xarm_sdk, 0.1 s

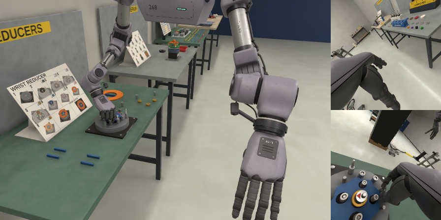R 151 -277 71, -2 2 -100, 27 96 2, 3, tips 15 33 124, 21 57 125, 5 45 63, -12 43 56, -28 40 51. L 593 424 300, 0 0 -100, -100 0 0, 96, tips 15 12 123, 26 -105 124, 5 -106 125, -16 -106 122, -40 -102 103. Base. Camera 1010 416 692, -81 -36 -46, -42 91 3
right.set_servo_cartesian([150.9, -276.6, 70.9, 178.9, -1.3, 164.4])
right.set_gripper_position(24)
right.move_thumb(14.5, 33.0, 123.9)
right.move_index(21.3, 56.9, 125.3)
right.move_middle(5.0, 44.5, 63.1)
right.move_ring(-11.8, 43.2, 55.8)
right.move_little(-27.7, 40.1, 51.1)
left.set_servo_cartesian([592.5, 424.5, 299.8, -180.0, 0.0, -90.0])
left.set_gripper_position(850)
left.move_thumb(15.0, 12.0, 123.1)
left.move_index(25.9, -105.4, 124.4)
left.move_middle(5.0, -106.2, 125.3)
left.move_ring(-16.1, -106.3, 121.7)
left.move_little(-39.7, -102.0, 103.2)
base.move(0.0, 0.0, 0.0)

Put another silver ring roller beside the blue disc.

right.set_servo_cartesian([150.9, -276.4, 70.7, 179.0, -1.4, 164.5])
right.set_gripper_position(37)
right.move_thumb(14.5, 31.8, 123.8)
right.move_index(21.3, 58.1, 125.3)
right.move_middle(5.0, 44.6, 63.1)
right.move_ring(-11.7, 43.3, 55.8)
right.move_little(-27.5, 40.2, 51.0)
left.set_servo_cartesian([592.5, 424.7, 299.9, -180.0, 0.0, -90.0])
base.move(-0.2, 0.1, 0.0)
